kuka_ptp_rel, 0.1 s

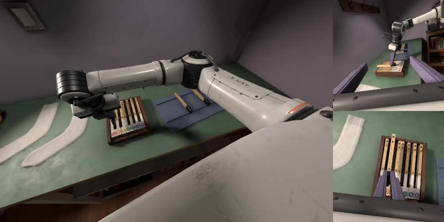R joints 85 3 -87 87 -120 92 88, 520 46 103, 41 -4 -91, -9 -100 0, 10. L joints 5 51 26 92 -49 92 -72, 420 336 261, 30 -95 -12, -95 -28 -13, 128. Torso joints 333. Base. Head -27 50. Camera 139 -35 498, 57 -29 -77, -45 -89 0

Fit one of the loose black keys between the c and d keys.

R: PTP_REL {A1 -0.45, A2 -0.12, A3 -0.39, A4 -0.27, A5 -0.42, A6 -0.46, A7 0.09}
R: GRIP(0.1)
